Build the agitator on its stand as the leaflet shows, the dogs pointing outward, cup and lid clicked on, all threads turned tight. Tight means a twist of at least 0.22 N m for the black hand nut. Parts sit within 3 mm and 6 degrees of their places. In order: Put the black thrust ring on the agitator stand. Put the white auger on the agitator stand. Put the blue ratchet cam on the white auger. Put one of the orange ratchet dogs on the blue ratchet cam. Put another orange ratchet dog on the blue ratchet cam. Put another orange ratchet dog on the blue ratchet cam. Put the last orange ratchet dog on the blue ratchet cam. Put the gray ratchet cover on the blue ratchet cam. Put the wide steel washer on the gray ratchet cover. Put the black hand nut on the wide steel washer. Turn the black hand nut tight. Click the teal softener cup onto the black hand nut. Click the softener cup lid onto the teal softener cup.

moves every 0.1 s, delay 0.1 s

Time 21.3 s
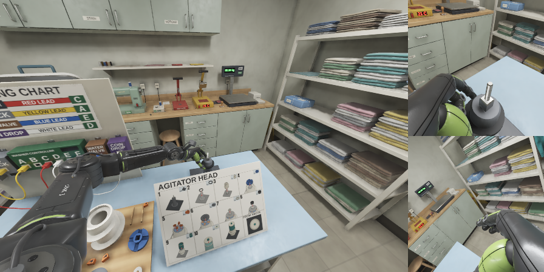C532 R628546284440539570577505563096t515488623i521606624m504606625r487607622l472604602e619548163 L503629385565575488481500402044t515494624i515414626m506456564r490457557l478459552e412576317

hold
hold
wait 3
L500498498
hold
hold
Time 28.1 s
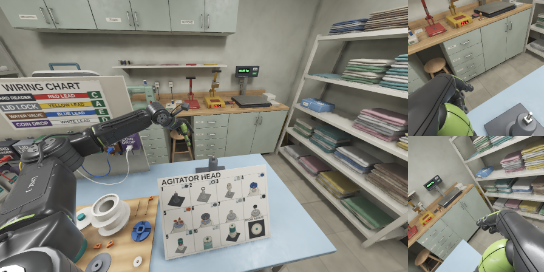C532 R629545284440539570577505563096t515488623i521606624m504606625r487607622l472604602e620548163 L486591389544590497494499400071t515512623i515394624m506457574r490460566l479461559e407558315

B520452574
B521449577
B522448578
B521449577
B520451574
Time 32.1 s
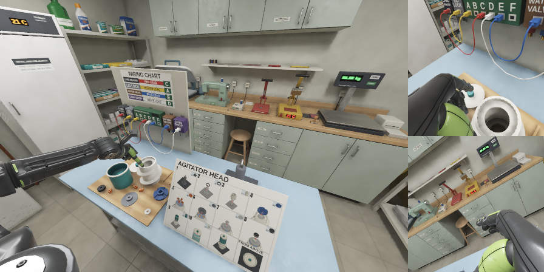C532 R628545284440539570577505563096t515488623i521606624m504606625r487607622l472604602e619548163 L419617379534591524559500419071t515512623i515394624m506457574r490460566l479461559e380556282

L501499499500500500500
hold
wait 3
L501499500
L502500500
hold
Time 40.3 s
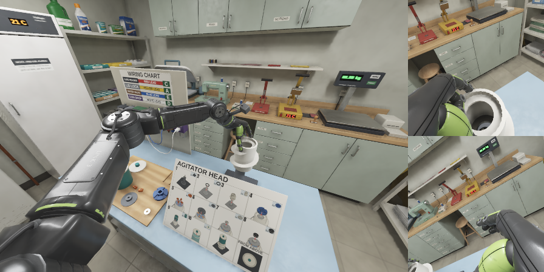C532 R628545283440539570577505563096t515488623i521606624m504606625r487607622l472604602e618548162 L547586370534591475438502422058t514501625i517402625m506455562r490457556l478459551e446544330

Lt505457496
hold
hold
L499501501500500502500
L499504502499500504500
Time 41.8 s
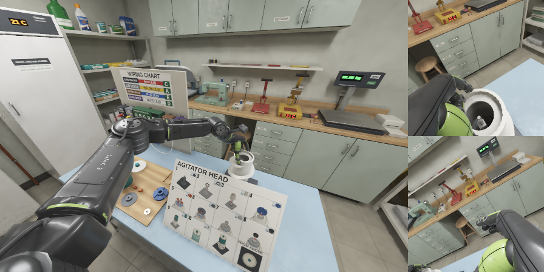C532 R628546283440539570577505563096t515488623i521606624m504606625r487607622l472604602e618548162 L547608371530592474438499422058t516502625i516402625m506455562r490457556l478459551e449552331

L498523499
L498516500
L499510499
L499506499
L498503499
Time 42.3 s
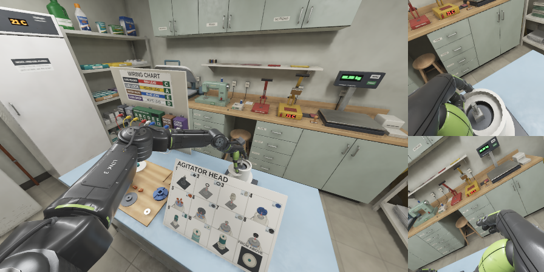C532 R628546283440539570577505563096t515488623i521606624m504606625r487607622l472604602e618548162 L547620371531592474437499422058t516502625i516402625m506455562r490457556l478459551e451559331

L498500500
hold
hold
L500499499t502467499i500534500
Lt501489501i500511502
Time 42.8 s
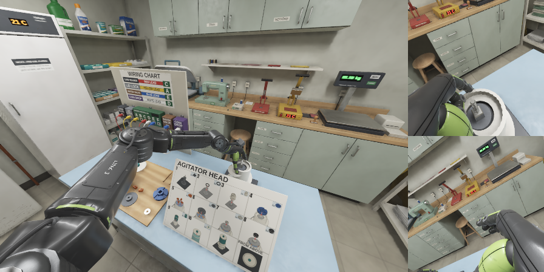C532 R628546283440539570577505563096t515488623i521606624m504606625r487607622l472604602e618548163 L547621371531592474438499422059t516502625i515402625m506455562r490457556l478459551e451559331

Lt500501500i501499500
Lt500502500i501497500
Lt501503500i501495499
Lt500507499i500494498m500501505r500502504l500500503
Lt500508498m500502507r500501503l500501503
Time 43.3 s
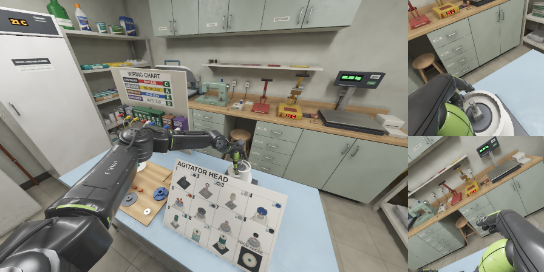C532 R628546283440539570577505563096t515488623i521606624m504606625r487607622l472604602e618548163 L548621371531592474438499422068t516508624i516396624m506455563r490457557l478459551e451559331

Lt499504499m500501508r500502506l501502506
Lt500501500i499500500m500500506r500501504l500501504
Lm500500505r500500504l500500503
Lm500500503r500500502l500500502
Lr500500502
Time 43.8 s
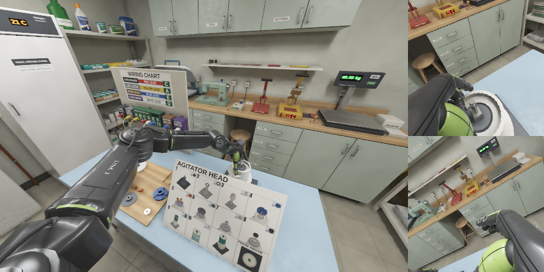C532 R628546283440539570577505563096t515488623i521606624m504606625r487607622l472604602e618548163 L547621371531592474438499422072t515513623i515394623m506457574r490459564l478460558e451559331

Lr500500502
Lr500500502l501500501
Lr500501501
hold
Ll500501501
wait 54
L496489500
L490481502
L474481507500501499500
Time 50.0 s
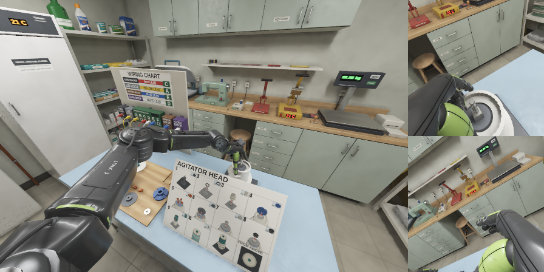C532 R628546283440539570577505563096t515488623i521606624m504606625r487607622l472604602e618548163 L547620371531592474438499422072t515512623i515394623m506457574r490460566l479461560e450558331

L456489511499504499500t500495501i500510502e466502496
L443496515499505499500t500488501i500518502e460508493
L437502516499505498500t500487501i500516501e461512492
L436506514499505498500t500487500i500512500
L435506512499504498500t500488500i500512500
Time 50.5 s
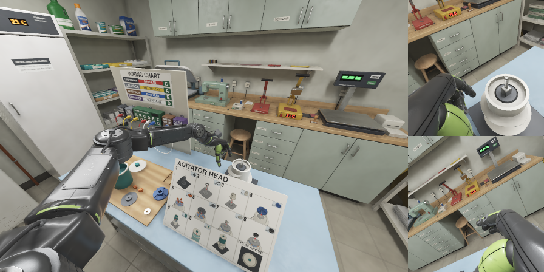C532 R628545284440539570577505563096t515488623i521606624m504606625r487607622l472604602e619548163 L521616378531591471433499426050t515500624i515412625m506457574r490460566l479461560e429561327

L435509508t500487500i500505500
L436511504499501499500t500489500i500505500
L436514500499500499500t500496500i500503500e468506483
L436515497499499499500t500497500e468505480
L437516493t500498500i500505500l500500499e468504477
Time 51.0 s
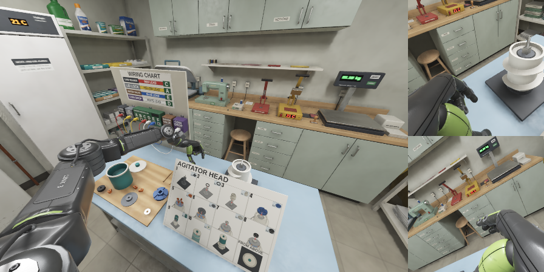C532 R628546283440539570577505563096t515488623i521606624m504606625r487607622l472604602e619548163 L487622381532589469431500428031t515485624i515422625m506457574r490460566l479461560e410566318

L438517489499498499500t500488498i501513498m500500498r500499498l500499498e470503477
L440518484499495499500t500499500i500499500m500500501r500500501l500499500
L441519480499493500500m500500501r500500501
L442520476499493500500
L446521475500493500500t500503500
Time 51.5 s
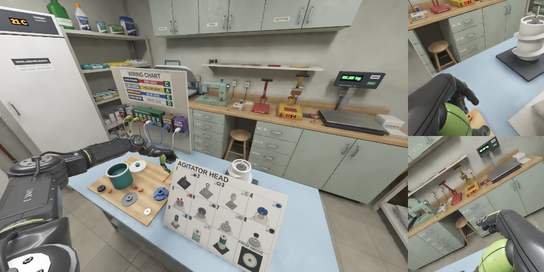C532 R628545284440539570577505563096t515488623i521606624m504606625r487607622l472604602e619548163 L455632374536588470437500422027t515482624i515424625m506457574r490460566l478460560e393566303

L456523479500494500500
L469524485500495500500
L483523492
L493519496
L499511499
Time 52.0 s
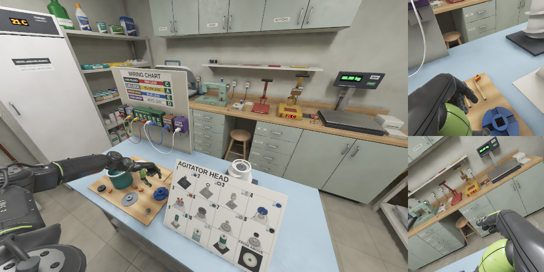C532 R628545284440539570577505563096t515488623i521606624m504606625r487607622l472604602e619548163 L438644366539588474444500417029t515484624i515423625m506457574r490460566l478460560e389567297

hold
hold
hold
hold
L501499499
L502499499
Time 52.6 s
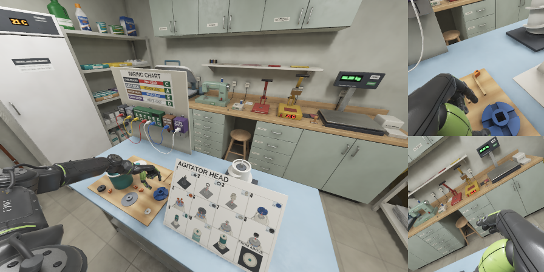C532 R628545284440539570577505563096t515488623i521606624m504606625r487607622l472604602e619548163 L437646366538588474444500417029t515484624i515423625m506457574r490460566l478460560e389567297

hold
L501499499
hold
hold
L506504493
L513508487
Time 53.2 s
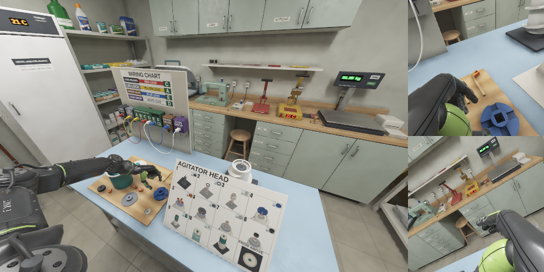C532 R628546284440539570577505563096t515488623i521606624m504606625r487607622l472604602e619548163 L438646365538588474444500417029t515484624i515423625m506457574r490460566l478460560e389567297

L515511485
L513513487500500499500
L508514491
L503512496
L500507499
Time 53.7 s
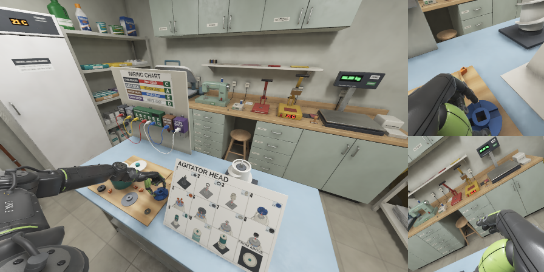C532 R628546284440539570577505563096t515488623i521606624m504606625r487607622l472604602e619548163 L444653359539588473444500417029t515484624i515423625m506457574r490460566l478460560e389569297

L500502500
hold
hold
Lt500495500i500505500
hold
Lt500495500i500505500
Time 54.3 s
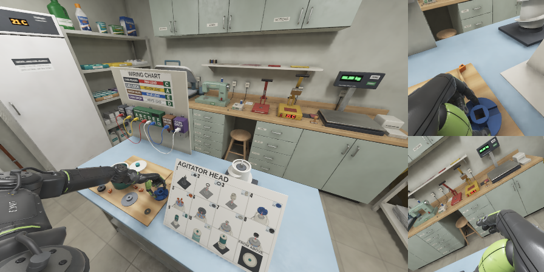C532 R628546284440539570577505563096t515488623i521606624m504606625r487607622l472604602e619548163 L444655359539588473444500417024t515481624i515426626m506457574r490460566l478460560e389569297

Lt500496500i500505500
Lt500496500i500505500
Li500505500
Lt500497500i500506500
Lt499500500i500502500
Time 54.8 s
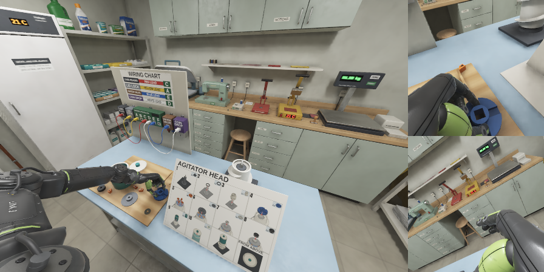C532 R628546284440539570577505563096t515488623i521606624m504606625r487607622l472604602e619548163 L444654359539588473444500417017t515477624i515432626m506457574r490460566l478460560e389569297

Lt501493499i501508498m500500499r500500499l501500499
Lt501485496i502515495m500500497r500500497l501500497
Lt502479494i503519493
Li502518494m500500497r500500497l500500497
Li502519494m500500497r500500497l500500498
Lm500500497r500500497l500500498
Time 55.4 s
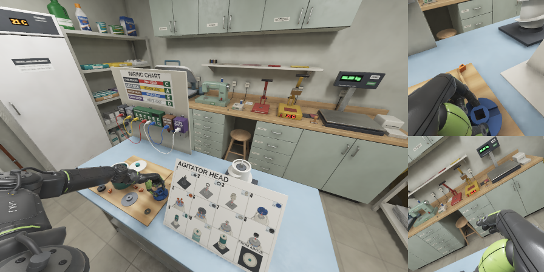C532 R628546284440539570577505563096t515488623i521606624m504606625r487607622l472604602e619548163 L444655359539588473444500417015t515475624i516434625m506457571r490460563l479460557e389569297

Lm500500497r500500497l501499498
hold
Lm500500497r500499497l500499498
L500494500
L500486500m500500497l500500498
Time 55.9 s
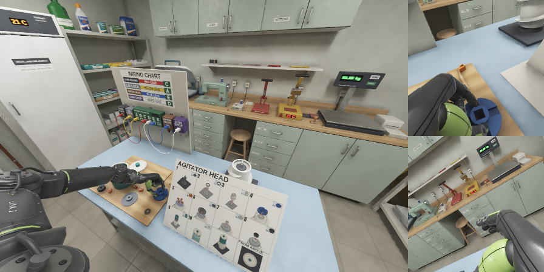C532 R628546284440539570577505563096t515488623i521606624m504606625r487607622l472604602e619548163 L444654359539588473444500417015t515475624i515434625m506456566r490459558l479459553e389569297

L503477502500499500500
L508469506500498500500m500499498r499499499l500499499
L518466515500497500500
L531466526500496500500e509496515
L539467533499495500500t501480495r500498499e516500522
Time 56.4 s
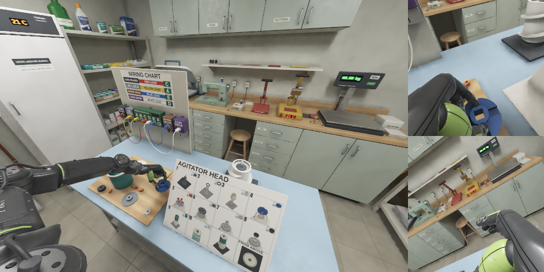C532 R628545284440539570577505563096t515488623i521606624m504606625r487607622l472604602e619548163 L450641364540588475447500415015t515475624i515434625m506456563r490459557l478458551e388565296

L542466536500494500500e520500526
L543468533500493500500
L546466530500493500500
L548467525500494500500
L551468520500496500500
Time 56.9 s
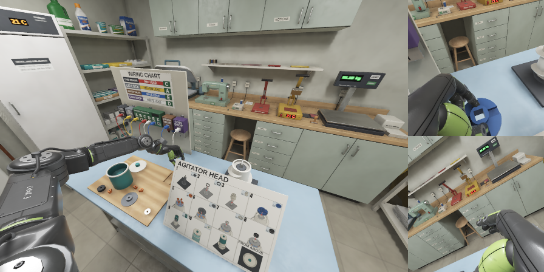C532 R628546284440539570577505563096t515488623i521606624m504606625r487607622l472604602e619548163 L476622383543588479457499410015t515475624i515434625m506456563r490457556l478458551e402564312

L553469515500497500500
L555469510
L557471504501498500500e534486522
L558473499501498500500e535484519
L558476493e536485517
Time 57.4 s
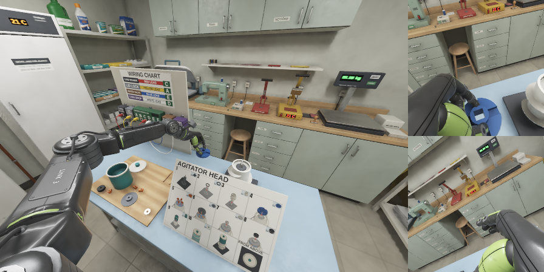C532 R628546284440539570577505563096t515488623i521606624m504606625r487607622l472604602e619548163 L503608388543588481460499408015t515475624i515434625m506456563r490457556l478458551e416559322

L559479487500502499500e537489515
L558483481500504499500e536489512
L556487476501505500500
L553491473501506500500
L547495473501506499500
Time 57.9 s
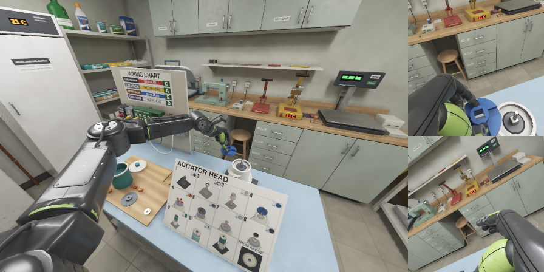C532 R628545283440539570577505563096t515488623i521606624m504606625r487607622l472604602e619548163 L534599380542588479455500411015t515475624i515434625m506456563r490457556l478458551e434552329

L535502479500504499500
L520509488
L507510495
hold
hold
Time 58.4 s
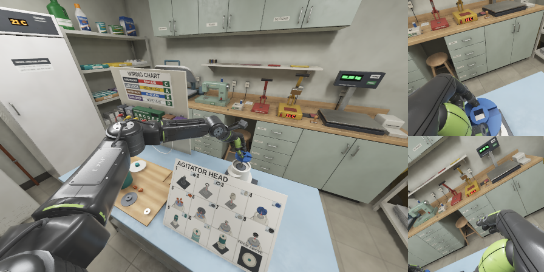C532 R628545284440539570577505563096t515488623i521606624m504606625r487607622l472604602e618548163 L547602372541588477451501413015t515475624i515434625m506456563r490457556l478458551e445553331

hold
hold
hold
hold
L497499500
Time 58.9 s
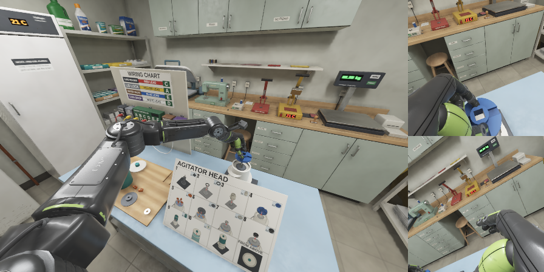C532 R628545283440539570577505563096t515488623i521606624m504606625r487607622l472604602e618548163 L547602372541588477451501413015t515475624i515434625m506456563r490457556l478458551e445554331

hold
hold
hold
L499505498500501500500
L499511497e501502500
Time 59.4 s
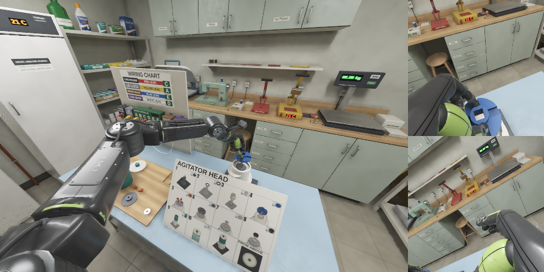C532 R628545283440539570577505563096t515488623i521606624m504606625r487607622l472604602e618548163 L547602372541588477451501413015t515475624i515434625m506456563r490457556l478458551e445554331

L498515498
L498514499
L498515499
L499512499
L499506500
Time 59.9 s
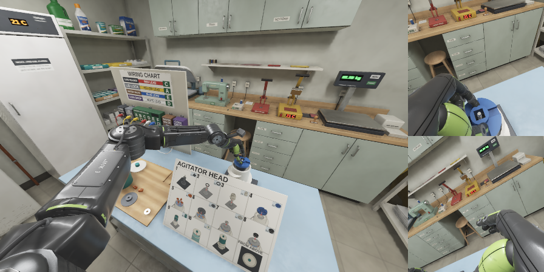C532 R628546283440539570577505563096t515488623i521606624m504606625r487607622l472604602e618548163 L547611372541588477450500413015t515475624i515434625m506456563r490457556l478458551e445557331

hold
hold
hold
L498500499499499500500
L498501499
L498502499499499499500
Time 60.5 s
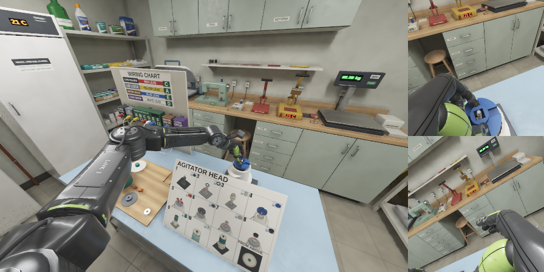C532 R628546283440539570577505563096t515488623i521606624m504606625r487607622l472604602e618548163 L547612372541588476451500413015t515475624i515434625m506456563r490457556l478458551e445558331

L499503499
L499504500
L499504500
L499504499
L499504499
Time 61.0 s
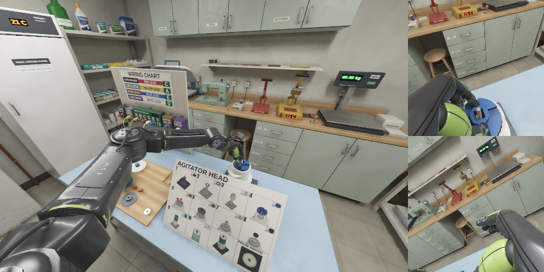C532 R628546283440539570577505563096t515488623i521606624m504606625r487607622l472604602e618548163 L547615372542588476451500413015t515475624i515434625m506456563r490457556l478458551e445559331

L498504499
L498504499
L498504499
L499505500
L499503500
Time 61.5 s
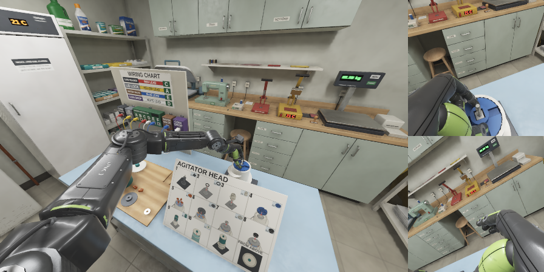C532 R628546283440539570577505563096t515488623i521606624m504606625r487607622l472604602e618548163 L547618372542587476451500413015t515475624i515434625m506456563r490457556l478458551e446561331

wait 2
Lt500485496i502514496
L498502499t500495499i501505499
Lt500501500i500499500
Lt500503500i500497500
Lt500505500i500495500
Lt500506500i500493500m500501505r500502503l501502502
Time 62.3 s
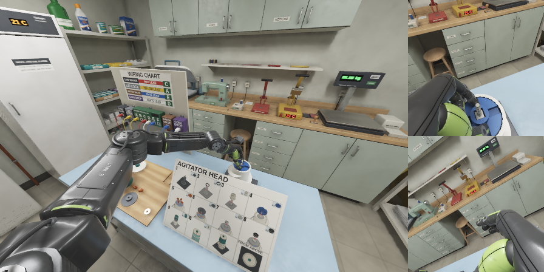C532 R628546284440539570577505563096t515488623i521606624m504606625r487607622l472604602e619548163 L547618372542587476451500413020t515478624i515430625m506456563r490457556l478458551e446561331

Li500495500m500500506r500503504l500501502
Li500498500m500500506r500502506l500502505
Lm500500506
Lm500501505r500500502
Lr500500502l500500502
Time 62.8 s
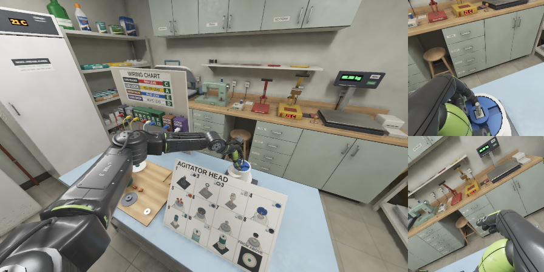C532 R628546283440539570577505563096t515488623i521606624m504606625r487607622l472604602e618548163 L547618372542588476451500413025t515481624i515425625m506456572r490460562l478461556e446561331

Lr500500502
Lr500500502l501500502
L499497500t499501501r500500502
L497489500r500500502
L493480501l500500501
L478476504502498503500t500499500e485482498
Re501501501 L462477507503496506500t500493499i500505500e474479495
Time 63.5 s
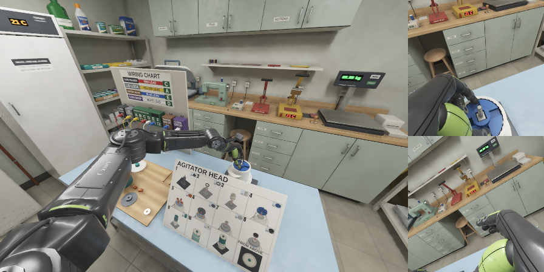C532 R628546283440539570577505563096t515488623i521606624m504606625r487607622l472604602e618548163 L546614372542588476451500413027t515483625i515425625m506457574r490460566l479461559e444560331

L449480511503494507500e467483493
L441486512503493508500t500494500i500505500e463488490
L440486512504493508500t500496500i500505500e464487488
L439489511504493509500t500499500i500502500
L439492509503493509500t501492498i501509498m500499499r500500498l500500499
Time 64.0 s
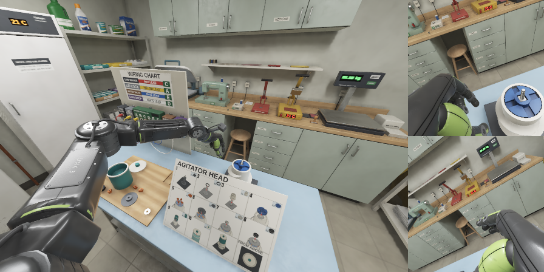C532 R628545283440539570577505563096t515488623i521606624m504606625r487607622l472604602e619548163 L520605378533594486461500408016t515475625i515431625m506457574r490460566l479461560e427551327

L438495507503493509500t501496499i501504499m500499500r500500499l501500500
L437498504503493510500t501490498i501510498m500500498r500500498l501500498
L437501502502492510500t500500501i500499500m500500501r500500501l500500501e469497480
L438504499502492510500t500494499i500505499m500500499r500500499l500500499
L439507496502492511500t499507502i499493502m500500502r500500501l500500501
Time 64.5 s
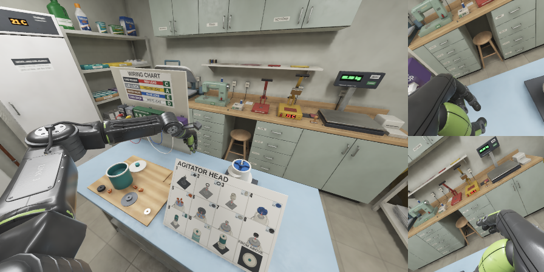C532 R628545284440539570577505563096t515488623i521606624m504606625r487607622l472604602e619548163 L486604382518598495474500403003t516467623i516440624m506457572r490460565l479461558e408549317

L439511493502492511500t499506501r500500501
L440513491502492510500
L443517487501492510500
L444520484500493511500
L445523482500493511500
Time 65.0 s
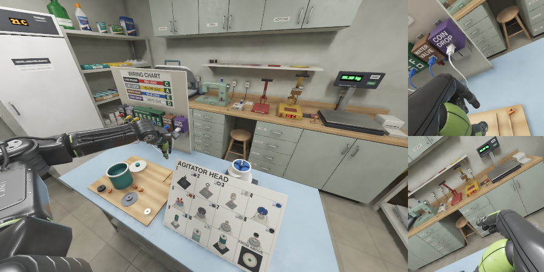C532 R628545284440539570577505563096t515488623i521606624m504606625r487607622l472604602e619548163 L454610378499600500489500401013t515473624i515433626m507457574r490460566l479461559e394553304

L448525480500492510500
L451527479501492510500
L455528480501493510500
L466529484500494508500
L477529489500496505500
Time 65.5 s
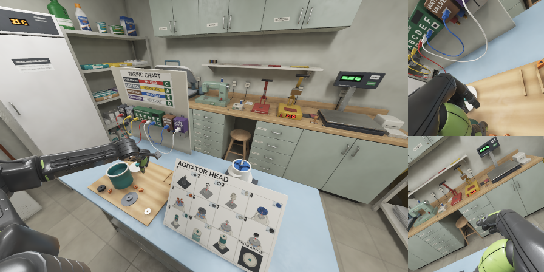C532 R628545284440539570577505563096t515488623i521606624m504606625r487607622l472604602e619548163 L426624368481598500503500400013t515473624i515433626m507457574r490460566l479461559e384559290

L486529494500498503500
L491529496
L496525498
L499519499
L499510500
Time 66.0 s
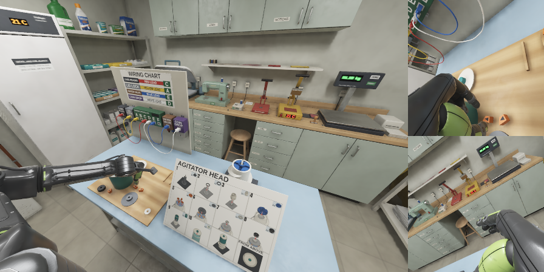C532 R628545284440539570577505563096t515488623i521606624m504606625r487607622l472604602e619548163 L418640365476597499506500400013t515473624i515433626m507457574r490460566l479461559e384560290

hold
hold
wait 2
L501499500
L502499500
hold
